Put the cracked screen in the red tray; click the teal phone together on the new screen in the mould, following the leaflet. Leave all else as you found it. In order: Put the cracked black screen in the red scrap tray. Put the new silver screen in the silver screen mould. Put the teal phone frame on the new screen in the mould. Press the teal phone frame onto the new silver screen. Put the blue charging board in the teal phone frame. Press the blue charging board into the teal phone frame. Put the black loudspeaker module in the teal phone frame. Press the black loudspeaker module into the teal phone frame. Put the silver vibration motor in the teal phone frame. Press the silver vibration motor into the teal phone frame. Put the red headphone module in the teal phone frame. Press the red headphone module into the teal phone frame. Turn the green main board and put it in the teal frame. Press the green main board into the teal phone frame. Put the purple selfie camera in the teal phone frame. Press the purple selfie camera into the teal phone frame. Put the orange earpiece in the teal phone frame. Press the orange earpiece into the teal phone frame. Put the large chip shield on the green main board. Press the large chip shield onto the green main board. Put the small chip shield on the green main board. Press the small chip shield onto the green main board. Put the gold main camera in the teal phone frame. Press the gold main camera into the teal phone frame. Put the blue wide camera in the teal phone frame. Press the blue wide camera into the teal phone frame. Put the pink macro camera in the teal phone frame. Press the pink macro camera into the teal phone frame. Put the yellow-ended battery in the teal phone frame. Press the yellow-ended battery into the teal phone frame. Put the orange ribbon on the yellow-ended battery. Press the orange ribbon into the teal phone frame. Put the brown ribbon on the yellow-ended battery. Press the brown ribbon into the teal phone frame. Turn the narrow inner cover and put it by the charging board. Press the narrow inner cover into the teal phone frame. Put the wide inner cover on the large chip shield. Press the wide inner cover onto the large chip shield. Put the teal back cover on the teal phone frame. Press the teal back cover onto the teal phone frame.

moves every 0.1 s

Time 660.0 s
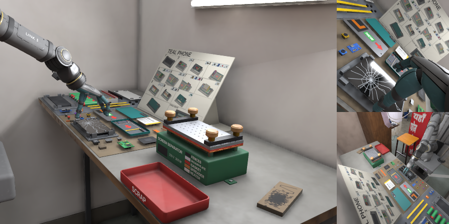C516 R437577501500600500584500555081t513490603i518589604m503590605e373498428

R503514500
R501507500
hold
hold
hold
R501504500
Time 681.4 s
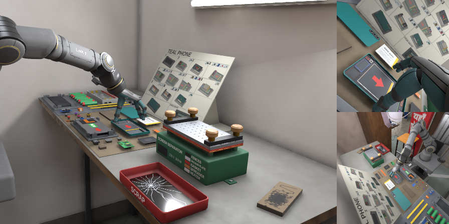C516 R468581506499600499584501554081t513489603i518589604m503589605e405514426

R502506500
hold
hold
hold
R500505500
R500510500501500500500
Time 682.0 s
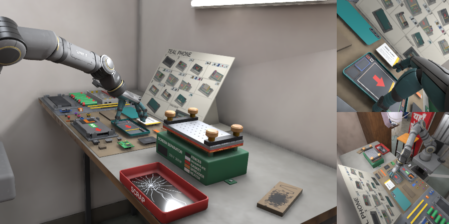C516 R468582506500600499584500554081t513489603i518589604m503589605e406514427

R500514500
R500514499
R500510499
hold
hold
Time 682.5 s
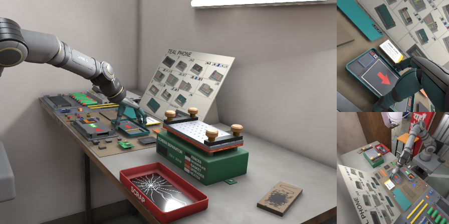C516 R468587506500600500584500554081t513489603i518589604m503589605e407515427

Rt500503501i500498501m500496500
Rt500505501i500495501m500494500
Rm500494500
Rt500505500i500495500m500494500
Rt499506500i500495500m500494500
Rt499501500i500497500m500499500
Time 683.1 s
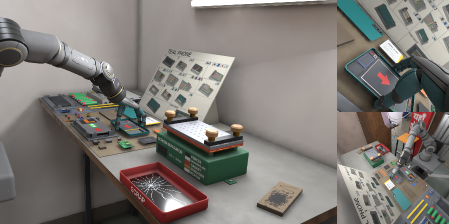C516 R468587506500600500584500554075t513495604i518582605m503582605e407515427

Rt500505501i500499500m500499500
hold
Rt501507501i500498500m500497500
Ri500497501
hold
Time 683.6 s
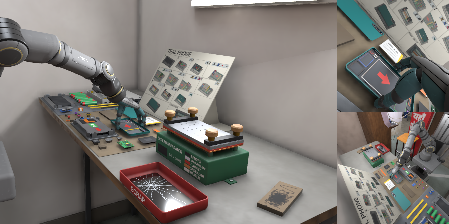C516 R468587506500600500584500554074t513496604i518582605m503582605e407515427

hold
R500493500
R500486500
R499480500
R497478499
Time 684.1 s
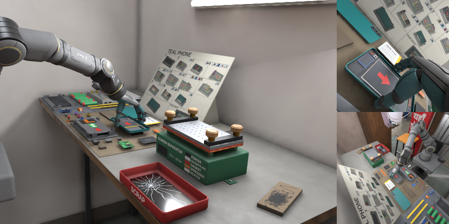C516 R468583506500600500584500554074t513496604i518582605m503582605e406514427

R493478499
R486480498
R471484496
R457490494
R445495492e459479487
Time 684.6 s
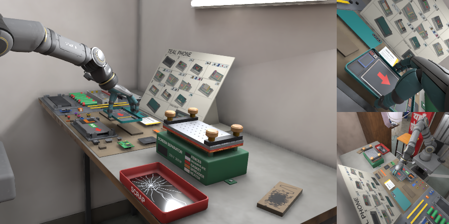C516 R460575504500600501584500554074t513496604i518582605m503582605e398509424

R441500491500500500500e459484486
R447504492e466489486
R457508493e474494489
R473511496e485496495
R485513498e493498500
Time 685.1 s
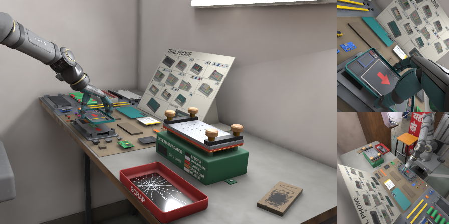C516 R439577501501600501584499554074t513496604i518582605m503582605e384504419

R494510500
hold
hold
hold
R502505500
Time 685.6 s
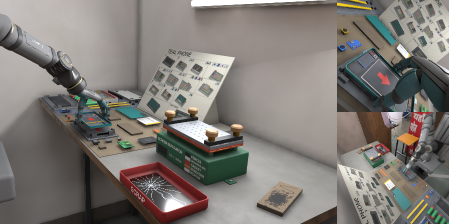C516 R437580501500600501584500554074t513496604i518582605m503582605e384503419

R503510500t499505501
R502512500499499500500
R502510500t499504501i500498501
R501506500t500502500i500499500m500499500
Rt501500500i500501500m500501500
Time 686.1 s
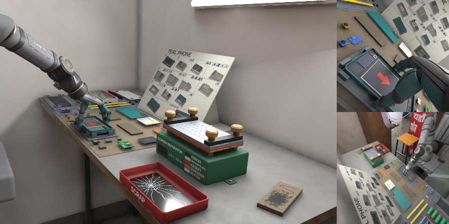C516 R438584501500600500584500555075t513495604i518582606m503582605e383502422

Rt501499500i500502500m500502500
Rt500498500i500502500m500502500
Rt500498500i500502500m500503500
Rt500495499i500504499m500506500
hold
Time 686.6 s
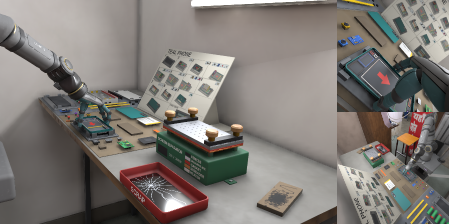C516 R438584501500600500584500555081t513492604i518587605m503586605e383502423

hold
Rt499500500
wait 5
R500496500
R500492500
R500489500
R500489500
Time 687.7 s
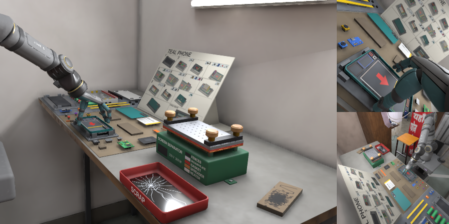C516 R438582501500600500584500555081t513490603i518588605m503589605e383503421

hold
R500496500
hold
Rt500507502i500497501m500496501
Rt500513502i500492501m500490501
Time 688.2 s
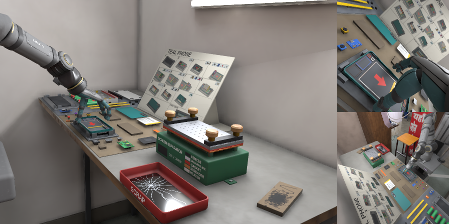C516 R438580501500600500584500555081t513491604i518588605m503589605e383503420

Rt500515501i500488501m500487500
Rt500511500i500489500m500489500
Rt500508499i500491499m500489499
Rt500503500i500497500m500495500
Rt500504500i500496500m500495500
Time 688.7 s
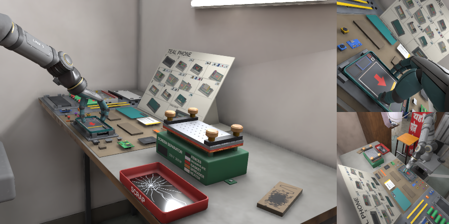C516 R438580501500600500584500555053t513507605i518572605m503572605e383503420

Rt500504500i500498500m500499500
hold
Rt500501500i500498500m500498500
Rt500502500i500498500
Rt500499500
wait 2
R500505500500501500500
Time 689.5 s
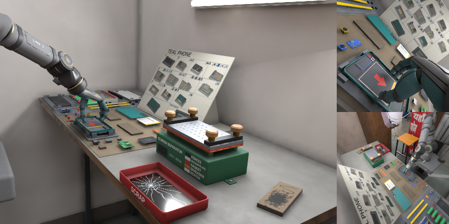C516 R438580501500600500584500555045t513510605i518568605m503568605e383503420

R500509500
R500512500
R500512500
R500510500e501499505
R500511499e501499504
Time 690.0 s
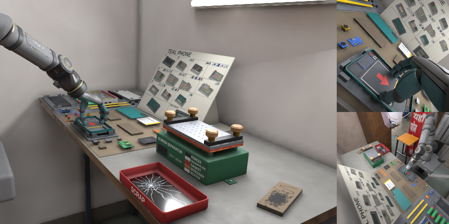C516 R438583501501600500584500554046t512510604i517568605m503568605e383502423

R500512499m500501500e501499505
R500513499500500501500e499497507
R500513499e498497508
Re497497508
R500514499t502501501i501501500m500502501
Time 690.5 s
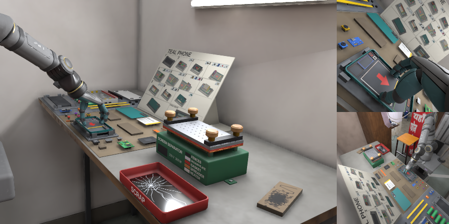C516 R438583501500600501584500554046t512510604i517568605m503568605e384502423

hold
hold
R500512499
R500506499i501501501
R500499499t503501501m501503502
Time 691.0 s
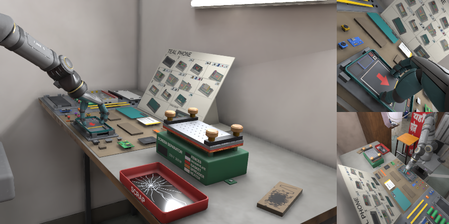C516 R438583501499600500584500554046t512510604i517568605m503568605e384502423

R500494499
R500490499
R501490499t501500500m500502500
R501493500t499500499m499499499
Ri499499500
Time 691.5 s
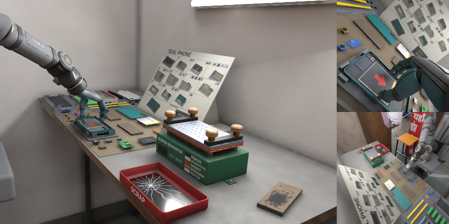C516 R438580500500600500584500554047t514511605i518569606m504570606e383503420

hold
Rt499499500
R500499501
R500494505501500499500e501501499
R499489512502500497500m500499500e500498504
R499490529504500494500e494491523
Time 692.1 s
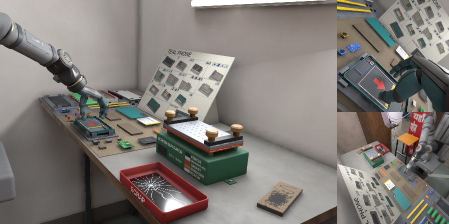C516 R437578502501600501584499554047t513510605i517569606m503569606e383503420

R498494544505500491500e484482547
R497499554506500489500e473480567
R496500555507500488500e456483579
R496500553507500488500e439493589
R497502551507499489500e434507590
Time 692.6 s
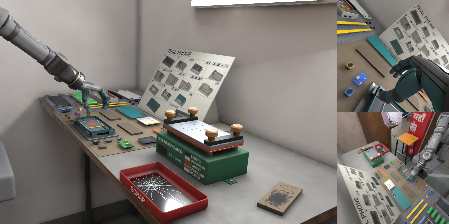C516 R435577525517598511582480553046t513510605i517569606m503569606e369496446

R498507543506499491500
R500514528
R500515514502500497500
R501510505
hold
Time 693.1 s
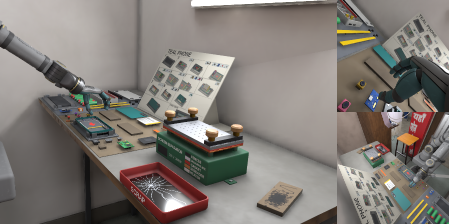C516 R435581535523596515581472552046t513510605i517569606m503569606e352503469

hold
R501500499
hold
R501502499
R501504499499500501500
R501507499498500503500
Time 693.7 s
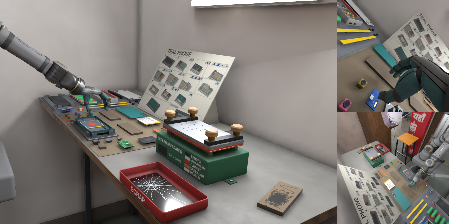C516 R435582535523596515581473552046t513510605i517569606m503569606e352503470

R501509499498500504500
R501509499498500504500
R500509500498499503500
R499507500499500503500
R498504502
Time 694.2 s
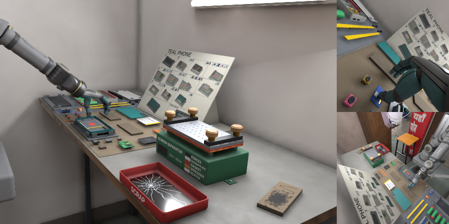C516 R434585535518598512582478553045t512511604i517569606m503569606e358502469

R497503504500500501500
R496502506
R495502507
R495502507t503497500
R495502506
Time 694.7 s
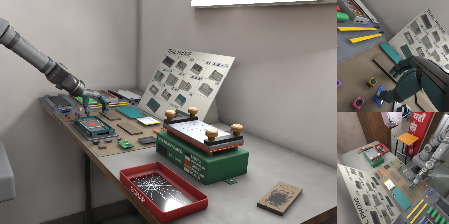C516 R432586537517598512582479554044t512512604i517569606m503569606e358502469

R495502506
R496498504t502496501
R498492503500500500500
R498487499498500503500t502496501
R494484495495500508500t500499500
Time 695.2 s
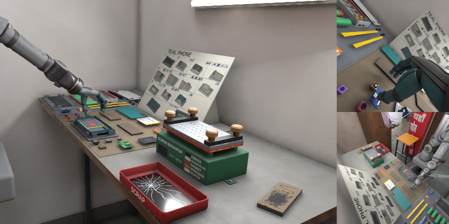C516 R430583538516598510582481554048t514508605i517569606m503569606e359501467

R490484491493500512500t499501500
R488487490492500514500t499502500
R489491492493500512500
R493496496
R497498499498499504500
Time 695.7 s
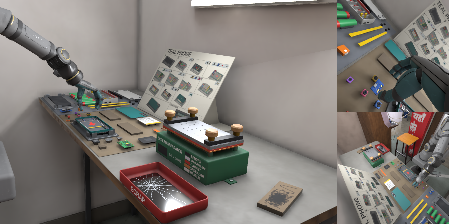C516 R426579534501600500584499554047t513509605i517569606m503569606e366498459

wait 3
R501500499
hold
hold
R501500499
hold
hold
Ri500501500
Rt499496500i499506500m500493498
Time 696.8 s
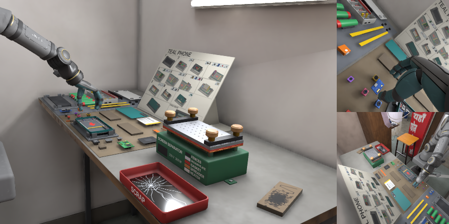C516 R426579534500600500584500555047t513509605i517569606m503569606e366498459

Rt499489500i498511500m501480486
Rt500487500i496517499m502470467
Rt500487499m502477463
Ri498506499m501489473
Rt500493498i499504499m500499489
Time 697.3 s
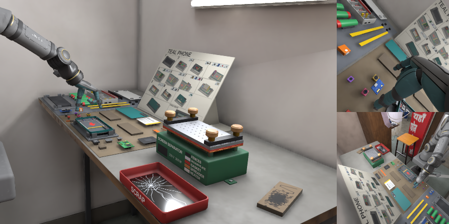C516 R426579534500600500584500555055t513494605i514587605m505537567e366498459

Rm500500495
hold
hold
hold
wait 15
R500505499500503500500t500504501i500499500
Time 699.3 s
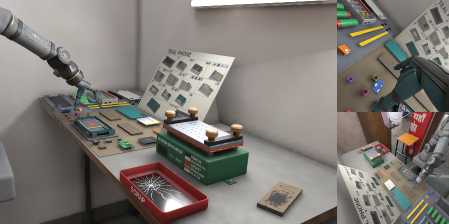C516 R426579534500600500584500555060t513490603i513588604m505537562e366498459

R500511499500505500500t500510499i500493501
R500517499500508500500t500513495i500489495
R500520500500508500500t500514488i500490490
R500519500500508500500t500511488i500492488
R500515500500506500500t500511492i500492490
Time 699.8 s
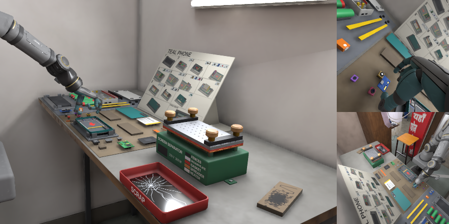C516 R426586534500600500589500546033t513509593i513572596m505537562e365499463

R500508500500504500500t500505496i500491494
Ri500497497
Rt500503499i500498499
Rt500501500i500498500
R501500499t500501500m500500498
Rt500501500i500499500m500499500
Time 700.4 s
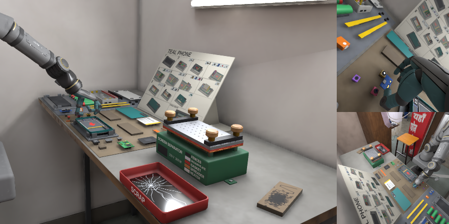C516 R425588534500600500590500543024t513514590i513565592m505537562e365500465

Ri500498499m500500499
Ri500499500m500500501
Ri500498500
Rt500501500i500498500m500500499
Ri500501500m500500501
Ri500501500
Rm500500501
R500500500
R500503500
R500506500
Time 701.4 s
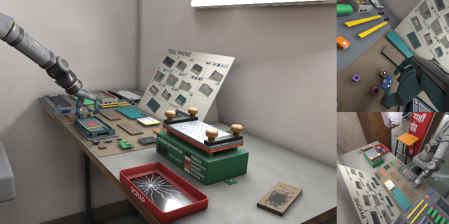C516 R425588534500600500590500543021t513516590i514563591m505537562e365500465

R500509500
R501509500
hold
hold
R500500500500499500500
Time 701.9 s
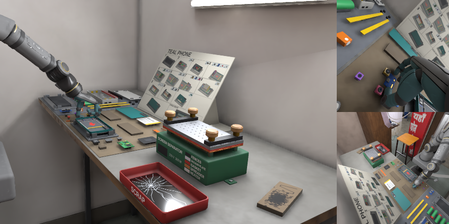C516 R425591534500600500590500543021t513516590i514563591m505537562e364501467

Rt501503500i500497500
Rt501505500i500495500
hold
R501500499i501495500
Rt500499500i500499500
Ri500498499m500500498
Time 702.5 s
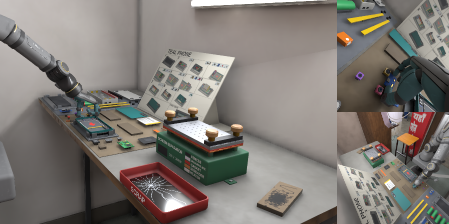C516 R425591534500600500590500544016t514519591i514559592m505537562e364501467

Rt500501499i500498499m500500497
hold
Rm500500498
hold
Rm500500499
hold
R501499500
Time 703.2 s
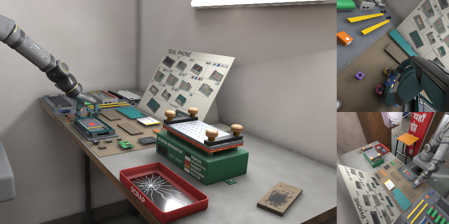C516 R425591534500600500590500544017t514519590i514559591m505537559e364501467

R501493500
R501485500
R501477499
R501474496
R502475490500499500500
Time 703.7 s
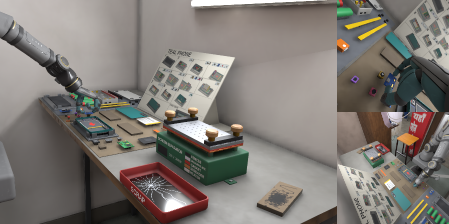C516 R426585534500600500590500544016t514519590i514559591m505537559e365499463

R504477481501498499500
R507484467501496497500
R509491456502495496500
R508501456502494496500
R507508463502495497500
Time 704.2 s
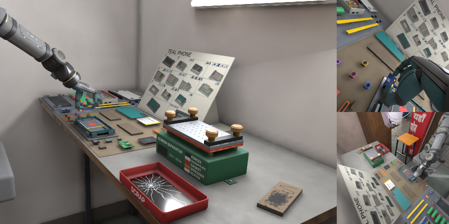C516 R429579521504600503587495549016t514519590i514559591m505537559e367496447

R504513477
R502514488
R501511495
hold
hold
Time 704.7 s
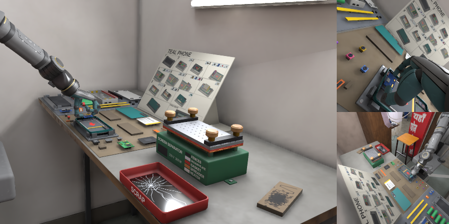C516 R430584515505600504586493551016t514519590i514559591m505537559e368496444

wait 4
R501499501
hold
hold
R500500500
hold
hold
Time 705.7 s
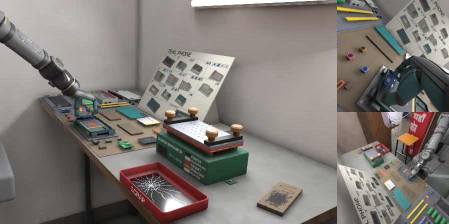C516 R430583515505600504586493551016t514519590i514559591m505537559e368496444

R500502499500499499500
R500504499
R500505499
R501505500
Ri500499500
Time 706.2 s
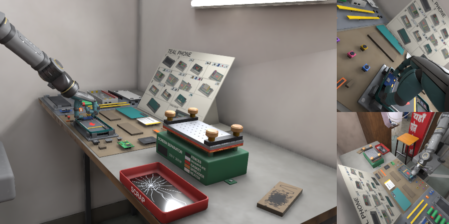C516 R430585515506600504585493552016t514519590i514559591m505537559e368496445

Rt500499500i500501500
R500501499t500498500i500502500
Rt500497500i500502500
Rt500497500i500503500
hold
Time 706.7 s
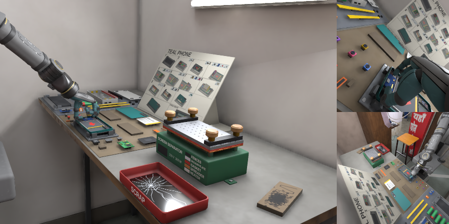C516 R429585515506600504585493552019t514517590i514561592m505537559e368496445

R501500500t500497501
R501499500
R501496500
R502493500t499498500
R507492501502499497500t499499500
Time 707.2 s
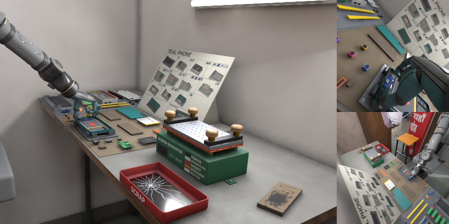C516 R430584515506600503585493552023t514514591i514563592m505537559e368496444

R514494503503498495500t500501500m500500502
R518496503504497494500m500500503
R517498503503497494500
R511499502m500500502
hold
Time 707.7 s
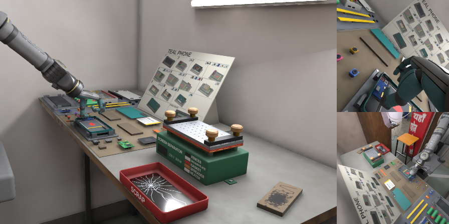C516 R435583517513599508583485554022t514515591i514563592m505537562e368496446

hold
hold
R495500497498499504500t500503500i500497500
R489500496495497508500t501509500i501492500
R485500495494496511500t501507500i500497500
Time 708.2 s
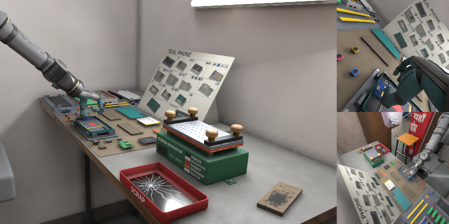C516 R434583516510599506582488555017t514518591i514560592m505537562e368496446

R485500496494496511500t500506498i500495498m500500499
R490500497496497508500t500500499i500496500m500500501
R494500499t500499500
R498503499t500501501i500497501m500500501
R500507500t500503500
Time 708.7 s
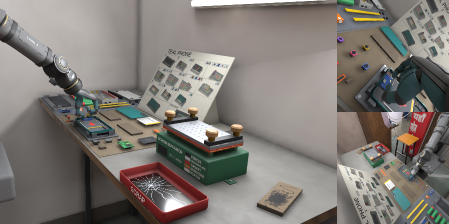C516 R430583515500600500581500559010t514523590i515554592m505536563e368496444

R500509500i500499500
R501508500500501500500t500505498i501494497m500500498
R500505500500505500500t500501500i500499500m500500499
R500502500500510500500t500502499i500497499
R501498500500509500500t501507497i501494497m500500498
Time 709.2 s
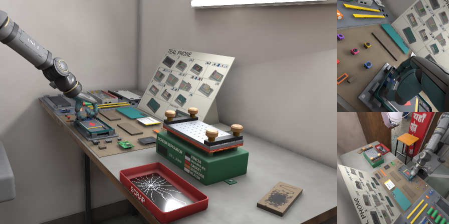C516 R429586515500600500583500555004t514527590i515550591m505536561e368496447

R501495499t500500501i499502501m500500501
R502493497i499504502
R503493495t500497502
hold
R502498497t500499500
